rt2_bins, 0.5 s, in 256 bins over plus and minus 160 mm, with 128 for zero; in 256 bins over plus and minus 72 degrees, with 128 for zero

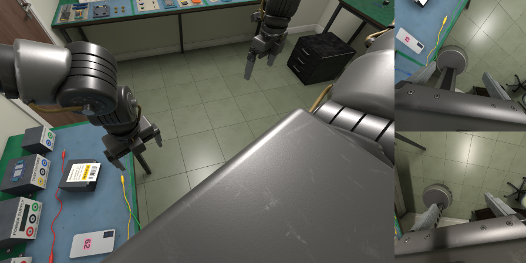R 383 -537 374, 0 0 -100, 0 -100 0, 110. L 385 -55 308, 0 0 -100, 0 -100 0, 110. Base. Camera 108 -44 771, 43 -34 -84, -62 -79 0

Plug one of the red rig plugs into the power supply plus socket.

0 128 128 128 128 128 128 0 128 128 128 128 128 128 0 199 129 130
